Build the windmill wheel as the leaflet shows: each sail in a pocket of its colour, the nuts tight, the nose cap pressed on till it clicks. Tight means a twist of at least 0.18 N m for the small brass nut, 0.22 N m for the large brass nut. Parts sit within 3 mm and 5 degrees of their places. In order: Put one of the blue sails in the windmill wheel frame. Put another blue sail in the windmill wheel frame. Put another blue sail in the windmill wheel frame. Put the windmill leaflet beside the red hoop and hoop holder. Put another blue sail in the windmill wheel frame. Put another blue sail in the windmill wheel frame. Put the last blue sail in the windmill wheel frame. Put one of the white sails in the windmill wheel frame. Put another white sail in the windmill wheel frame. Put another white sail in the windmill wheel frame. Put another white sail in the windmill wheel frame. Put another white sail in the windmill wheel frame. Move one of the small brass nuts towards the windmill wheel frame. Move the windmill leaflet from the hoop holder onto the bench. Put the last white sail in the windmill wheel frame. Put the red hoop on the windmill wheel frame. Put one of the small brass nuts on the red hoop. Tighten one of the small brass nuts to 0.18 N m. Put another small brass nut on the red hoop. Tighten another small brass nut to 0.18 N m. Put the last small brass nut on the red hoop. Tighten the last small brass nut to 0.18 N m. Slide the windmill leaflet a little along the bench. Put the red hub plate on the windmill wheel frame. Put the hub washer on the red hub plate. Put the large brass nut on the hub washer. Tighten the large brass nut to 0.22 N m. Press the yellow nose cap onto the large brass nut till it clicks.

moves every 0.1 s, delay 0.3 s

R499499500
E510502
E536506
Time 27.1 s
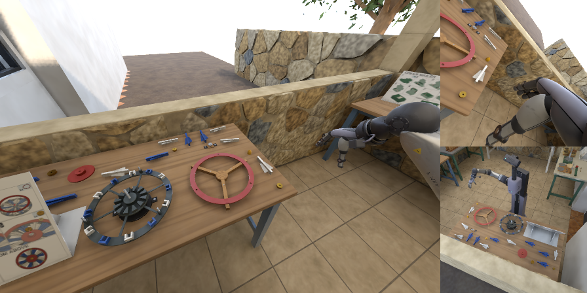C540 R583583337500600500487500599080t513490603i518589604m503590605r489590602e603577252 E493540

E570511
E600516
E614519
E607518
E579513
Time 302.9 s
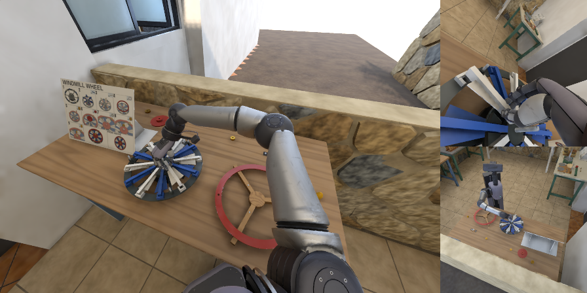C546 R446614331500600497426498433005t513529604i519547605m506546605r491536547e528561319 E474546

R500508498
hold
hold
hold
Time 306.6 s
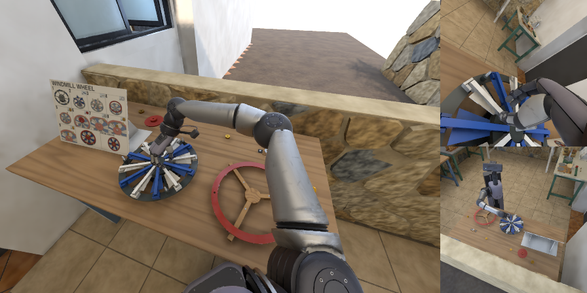C546 R446608331500600495427497432017t512524605i520554605m505554605r491534555e527560317 E474546

B457517423
B457517424
B459516429
R499499498 B464514436
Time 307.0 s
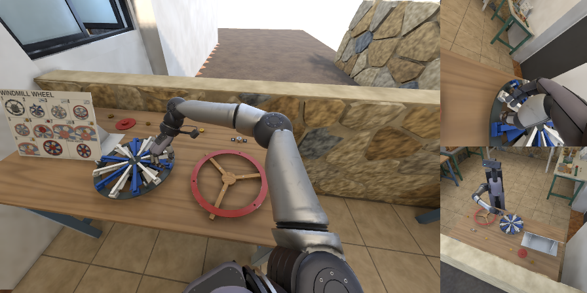C546 R446608331500600496427497432017t512524605i520554605m505554605r491534555e527560318 E474546

B470511447
B477508459
B485505473
hold
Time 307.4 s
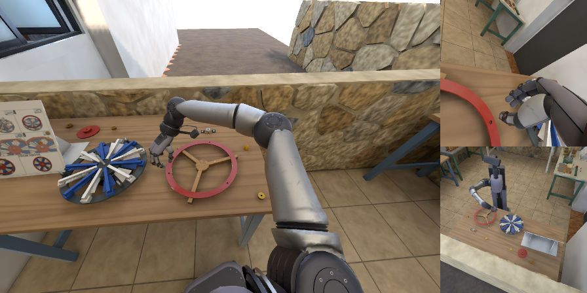C546 R446608331500600496427497432017t512524605i520554605m505554605r491534555e528560317 E474546

hold
hold
hold
hold
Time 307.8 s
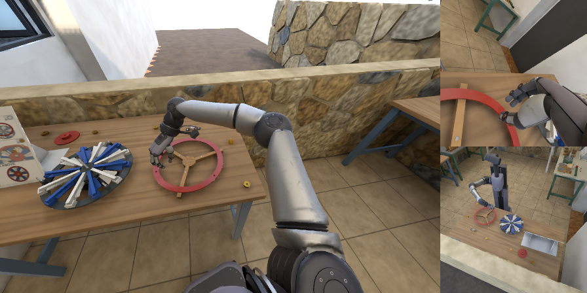C546 R446607331500600496427497432017t512524605i520554605m505554605r491534555e527560319 E474546

hold
hold
hold
R508499502503504497500t500494500i500507500m500506500
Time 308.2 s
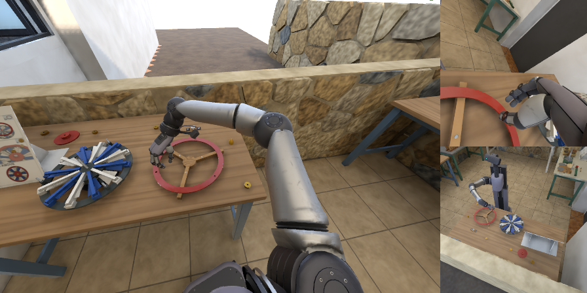C546 R446608331500600496427497432017t512524605i520554605m505554605r491534555e527560318 E474546

R516499506505508494500
R525499510508513491500
R529499512509515490500
R531499513509516488500m500501500
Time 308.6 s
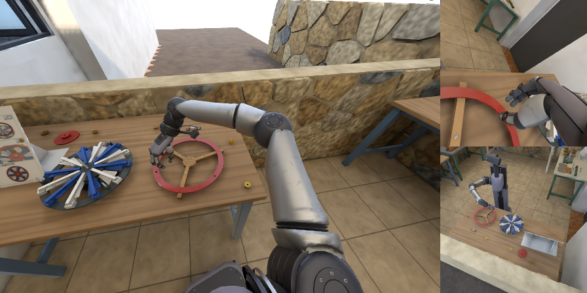C546 R447608332501600497426499433022t512522605i520557605m505557605r491534555e529559318 E474546

R531499514509517487500
R532499514508517486500
R531500514508517486500
R532500514507517486500
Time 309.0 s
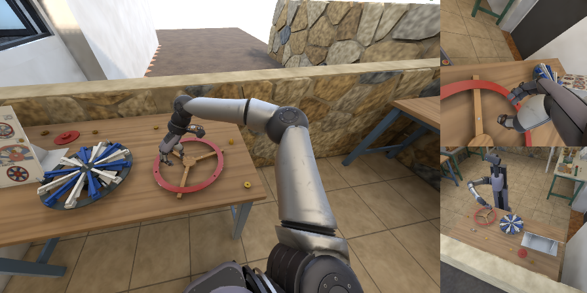C546 R457608336513599506416514447029t512518605i520561605m505560605r491534555e536553316 E474546

R532500515506517486500e508489494
R532500515505517485500e506491495
R531501515505517485500e503493496
R531505515504517484500
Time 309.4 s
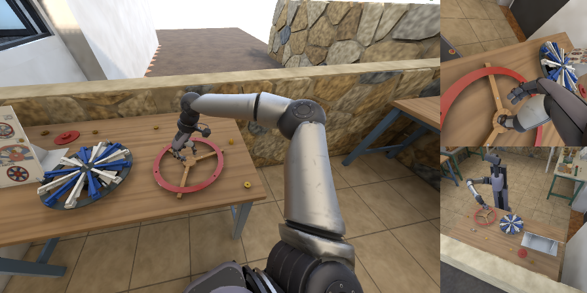C546 R467608341528596509412529464029t512518605i520561605m505561605r491534555e539549314 E474546

R531509515504517484500
R530519515503516485500
R527527514502514486500
R520534510501510490500
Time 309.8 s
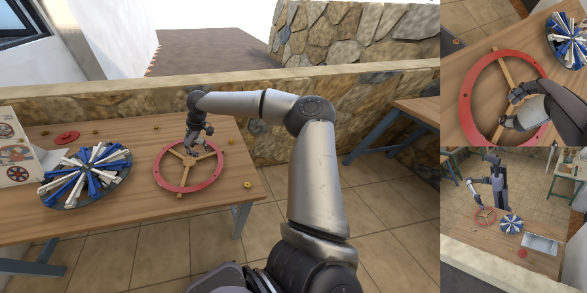C546 R479609347547588507413548485029t512518605i520561605m505561605r491534555e540546312 E474546

R513535506500507493500
R506526502
R502514500
hold
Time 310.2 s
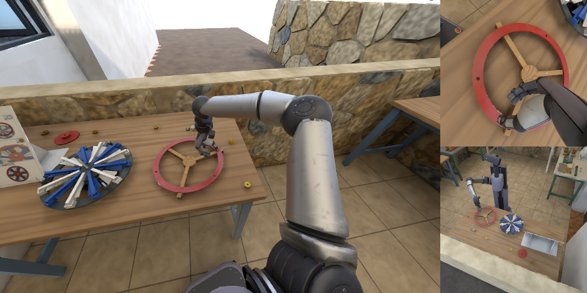C546 R489617351560580500420560499029t512518605i520561605m505561605r491534555e538547313 E474546

hold
hold
R506508499
R512516499501500500500
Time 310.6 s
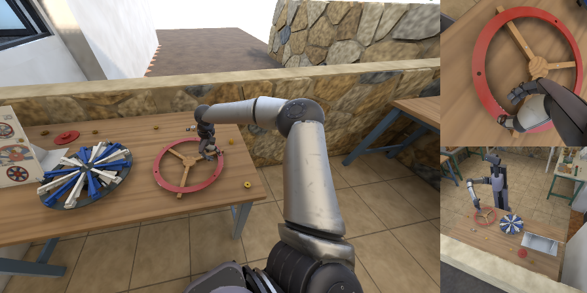C546 R490623352562579498421562501029t512518605i520561605m505561605r491534555e537549314 E474546

R516521498e514509502
R516519498
R510513498
hold
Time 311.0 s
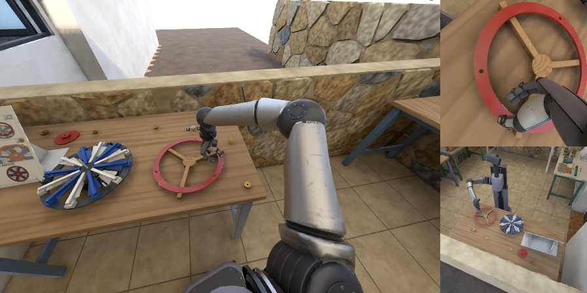C546 R493627352562579499421562501029t512518605i520561605m505561605r491534555e540550314 E474546

hold
hold
hold
Rt500506500i500495500m500495500
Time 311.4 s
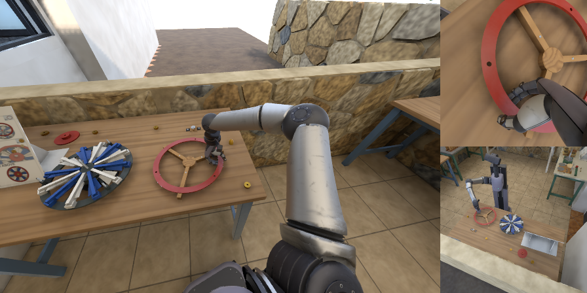C546 R495630351562579499421562501029t512518605i520561605m505561605r491534555e542552314 E474546

hold
Rt500506500i500495500m500495500
Rt500505500i500495500m500495500
Rt500505500i500495500m500495500
Rt500505500i500495500m500495500
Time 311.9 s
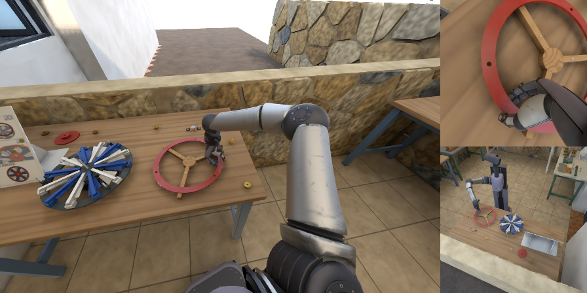C546 R495631351562579499421562501019t512524605i520556605m505556605r491534555e542552314 E474546

Rt500501500i500494500m500495500
Ri500499500m500494500
Rt501507498i500497499m500498499
R500499499t501514496i499495498m500497498r500500499
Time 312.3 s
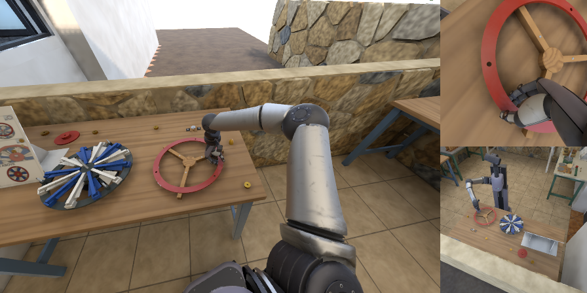C546 R495630351562579499421562501012t512527605i520552606m505551606r491534555e542552314 E474546

Rt502519493i499492497m499495496r500500498
Rm499494496
Rt502515495i498491497m499492496r500500498
Ri498490497r500500498
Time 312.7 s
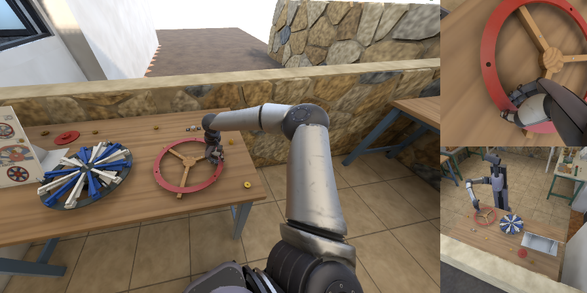C546 R495630351562579499421562501009t513529604i520551606m506550606r491534554e542552314 E474546

Rt501513496r500500498
Rr500500498
hold
Ri499490496r500501498
hold
R500496499500500504500
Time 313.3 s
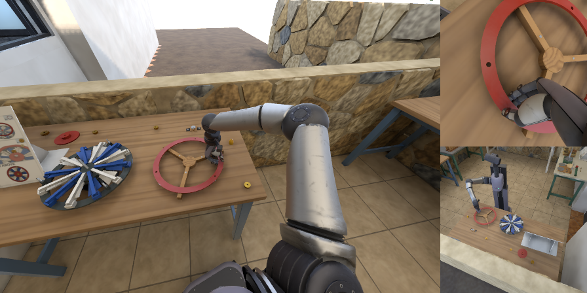C546 R495630351562578499422562501006t512531604i520551606m505550605r491534551e542552314 E474546

R500492499500500506500r500501498
R500483499
R500475499
R500465499
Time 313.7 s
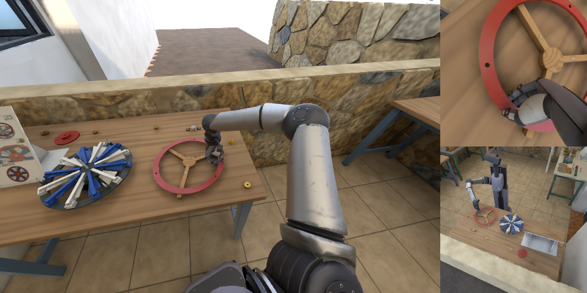C546 R496630351560580499420560501006t512531604i520551605m505550605r491535549e543552314 E474546

R499457499500500501500
R499448499
R500443499t503513496e506484489
R499443499e504485490
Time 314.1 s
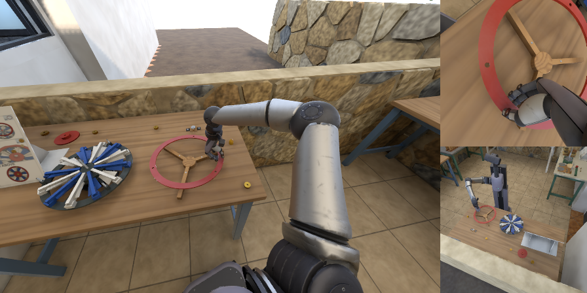C546 R495620351558581499419558501006t511531604i520550605m505550606r491536547e545548312 E474546

R499448498
R500464499
hold
hold
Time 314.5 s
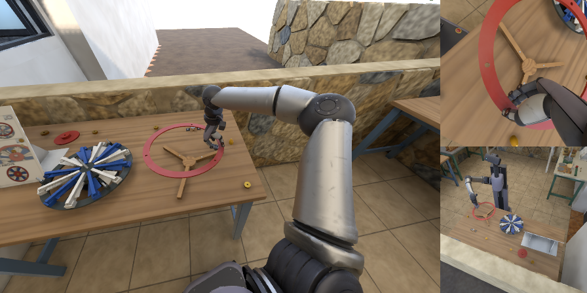C546 R495604351558582499418558501006t512531604i520550605m505550606r491536547e546544309 E474546

R499498499
hold
R499499498501500501500
hold
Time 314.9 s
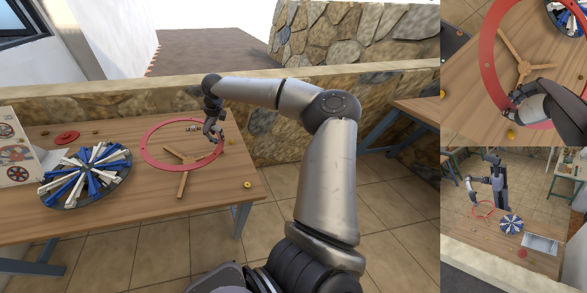C546 R496598351558582499418558501006t512531604i520550605m505550606r491536547e546541308 E474546

Rt504512496m500491495
hold
B501504504
B505514514
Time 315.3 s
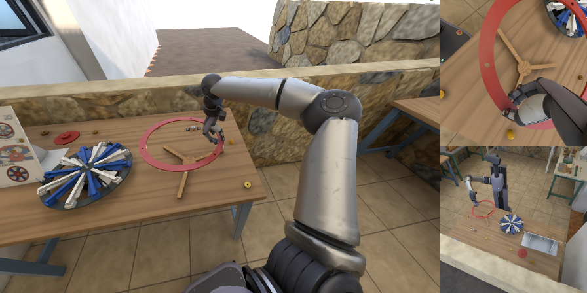C546 R495598351558582499418558502006t512531604i520550605m505550606r491536547e547541308 E474546

B511529529
B515543543
B518552553
B519556557
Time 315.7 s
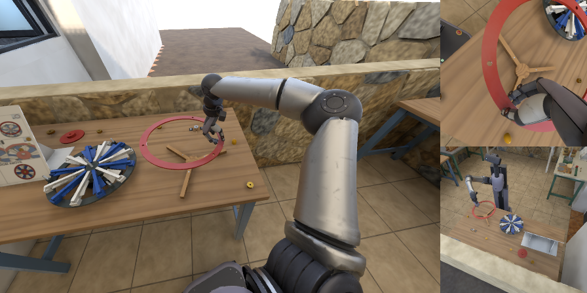C546 R495598351557582499418557502006t513531604i521550605m506550605r491536547e547541307 E474546

B518554555
B516547547
B512534535
R503498499 B507519521
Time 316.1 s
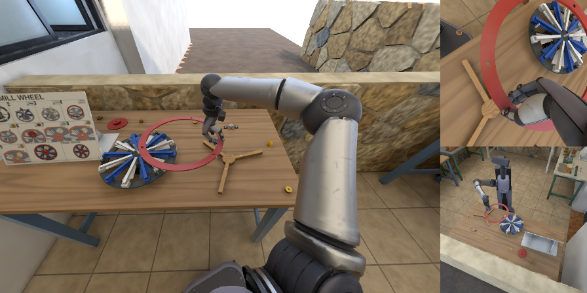C546 R495598351558582499418558501006t513531604i521550605m506550605r491536547e547541307 E474546

hold
hold
hold
hold
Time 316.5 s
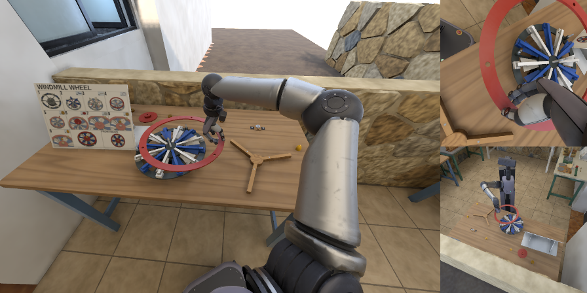C546 R496598351558581500419558502006t513531604i521550605m506550605r491536547e548541308 E474546

hold
hold
hold
hold
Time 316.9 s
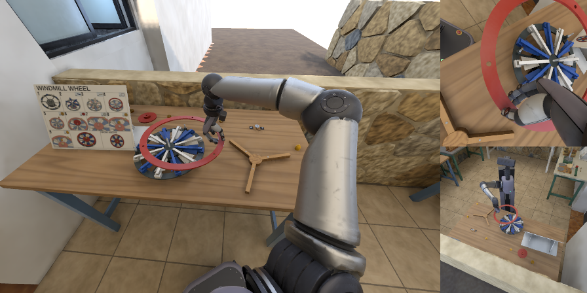C546 R496598351558582499418558502006t513531604i521550605m506550605r491536547e547541308 E474546

R486499500501505502500
R472499502502510502500
R457501504502515503500
R451504505503518504500
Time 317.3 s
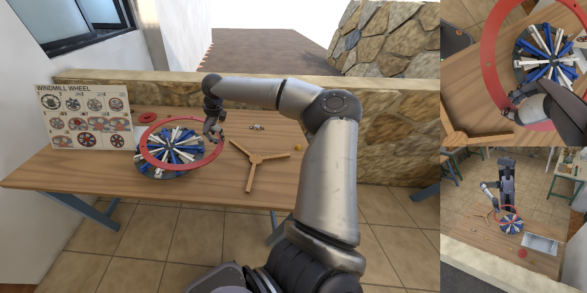C546 R495598351557582499418557502006t513531604i521550605m506550605r491536547e546541308 E474546

R451513505503518504500
R456521505503516504500
R469529503502512503500
R482531501
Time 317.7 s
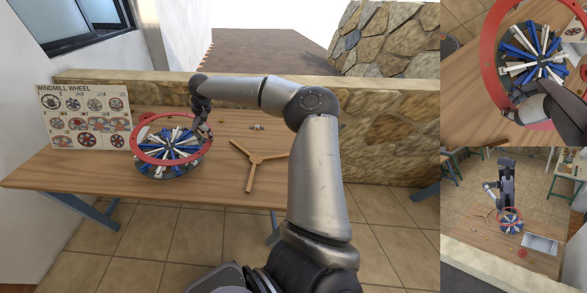C546 R483599353555583492418555517006t513531604i521550605m506550605r491536547e538540309 E474546

R492523500
R498512499
R499503499501500501500
hold
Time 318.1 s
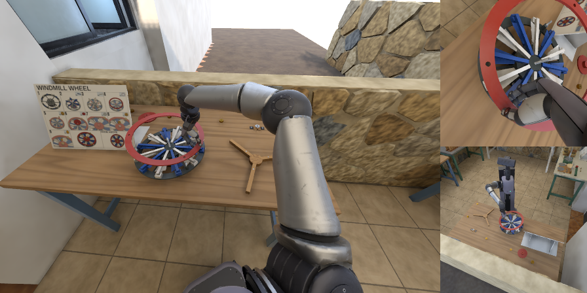C546 R473608354551585486420553528006t513531604i521550605m506550605r491536547e528543311 E474546

hold
hold
R499499498501500499500e499501501
R499500498501499497500e496502501
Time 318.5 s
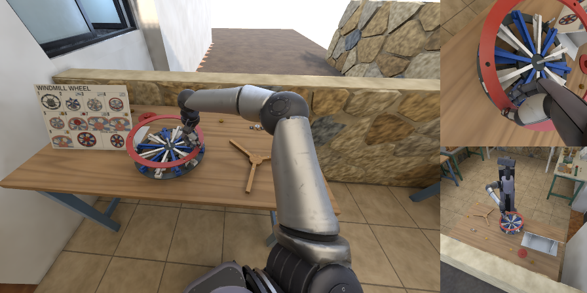C546 R472610354551585487420553528006t513531604i521550605m506550605r491536547e527544312 E474546

R499501498502499496500m499490495e493502502
R499502499502499495500
R499503499502499495500
R499505499501499496500
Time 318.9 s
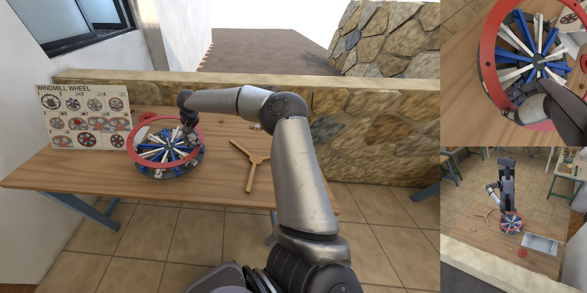C546 R472611354553584487421554528006t513531604i521550605m506550605r491536547e527544312 E474546

R499508499
R499509499
hold
hold
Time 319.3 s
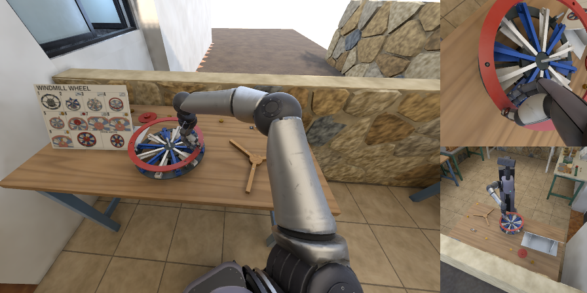C546 R472612354558581489424558528006t513531604i521550605m506550605r491536547e524545312 E474546

hold
hold
R499500498499501500500
R499501498498502499500
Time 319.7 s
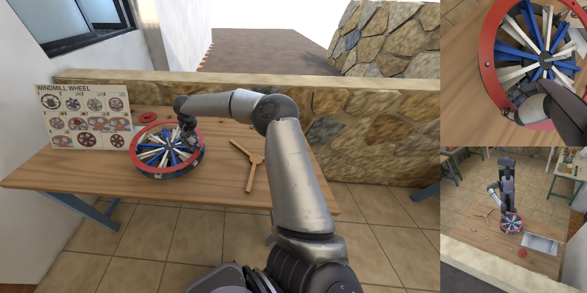C546 R472614354558581489424559528006t513531604i521550605m506550605r491536547e523546313 E474546

R499502499497502498500
R499502499497501498500
R499501499497500498500
R499501499497500498500
R499504499497500498500
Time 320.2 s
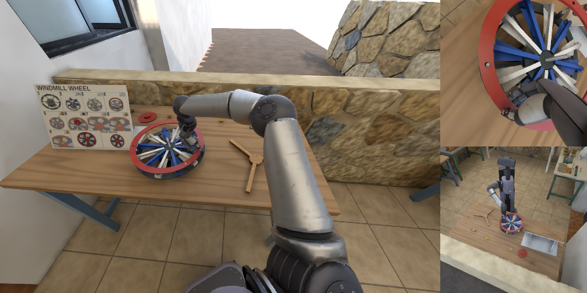C546 R472615354559579486426561528006t513531604i521550605m506550605r491536547e521547313 E474546

R500507499
R499506499
R500503499
hold
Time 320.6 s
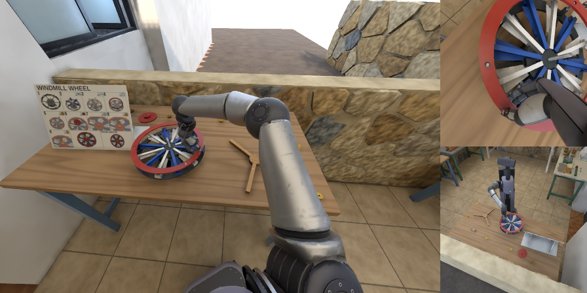C546 R472616354562577483427564526006t513531604i521550605m506549605r491536547e519549314 E474546

hold
hold
R499499499t501506498i499495498m499495497
Rt501500500i500499500m500499500
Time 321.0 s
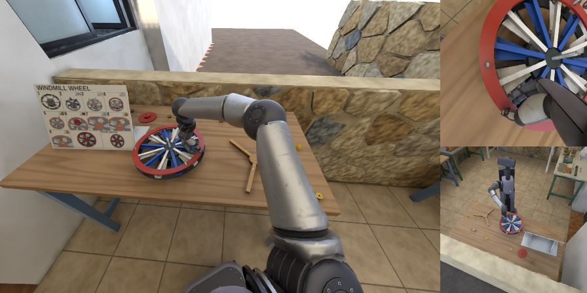C546 R472618354562576483428564525006t513531604i521550605m506549605r491536547e519549314 E474546

Rt500499500i500501500m500501500
R500499499500500500500t500498500i500503500m500503500
Rt500496500i500504500m500504500
Rt500491500i500508500m500508499r500499502
Rt500488500i499508500m500508499r500499504
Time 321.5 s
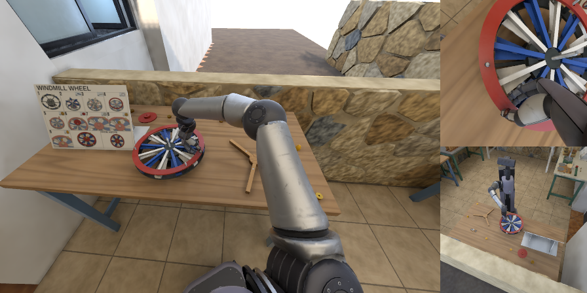C546 R472618354562577483428564525009t513529605i521552606m506551606r491536547e519549314 E474546

R499499499t500492500i499504500m499505500r500498505
R497496499t500497500r500499505
R495493500m499503501r500499504
R492488501
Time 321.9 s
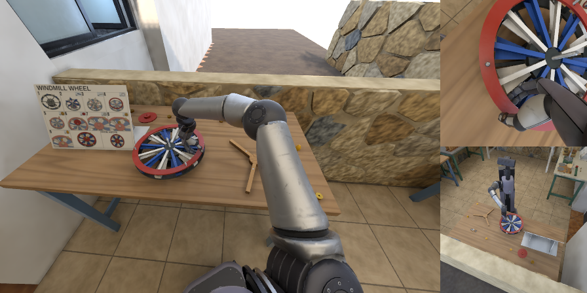C546 R472618354562577483428564525026t513520605i520560605m506557605r491535550e519549314 E474546

R490484502m500502500
R492480501m500501500
R494477500m500499500
R498471499
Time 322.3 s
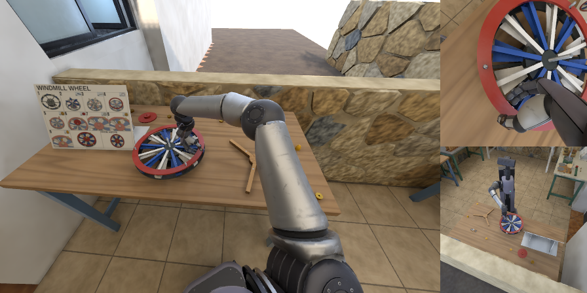C546 R470615354562577483428564525028t513519605i520560606m505561606r491533555e517549313 E474546

R499468499
R500474499
hold
hold
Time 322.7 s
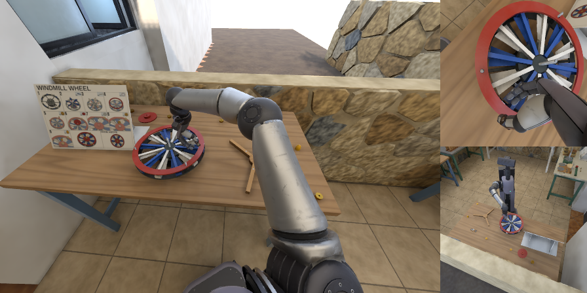C546 R469606355562577483428564525028t513519605i520560606m505560606r491533555e516546312 E474546

hold
hold
B499499497
B496496487
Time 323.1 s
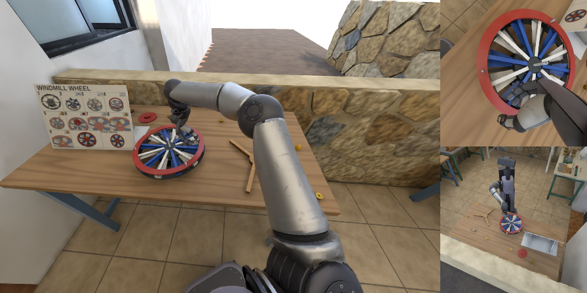C546 R469603355562577483428564525028t513519605i520560606m505560606r491533555e516545311 E474546

B492492472
B487487456
B483484444
B480481434
B478480427
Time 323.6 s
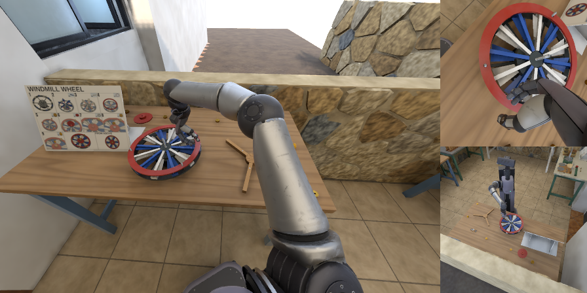C546 R469603354562576483428565525028t513519605i520560606m505560606r491533555e519545310 E474546

B477479423
B476479423
B478480427
B480481434
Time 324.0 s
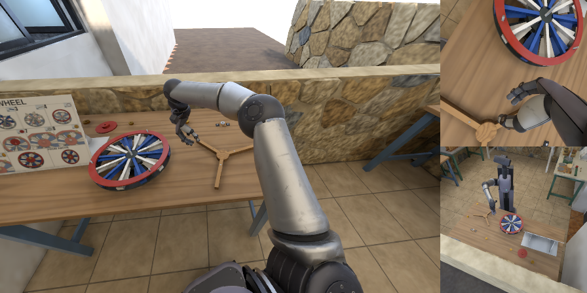C546 R469603355562577483428564525028t513519605i520560606m505560606r491533555e520545310 E474546

B483484443
B487487455
B491492470
B496496485
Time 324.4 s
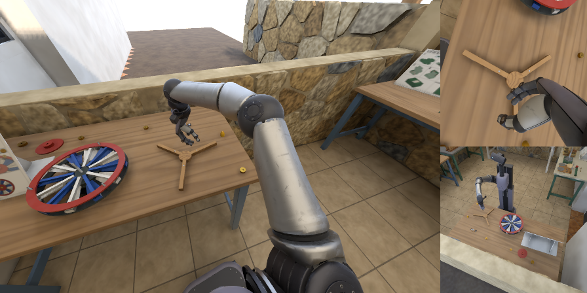C546 R469603355562577483428564525028t513519605i520560606m505560606r491533555e518545311 E474546

hold
hold
hold
hold
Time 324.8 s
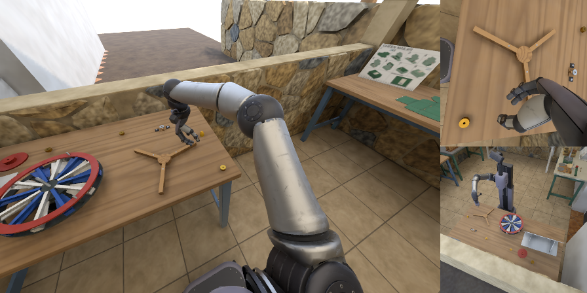C546 R469603355562577483427564525028t513519605i520560606m505560606r491533555e515545311 E474546

hold
hold
hold
R509499491501497504500t500494500i500506500m500506500
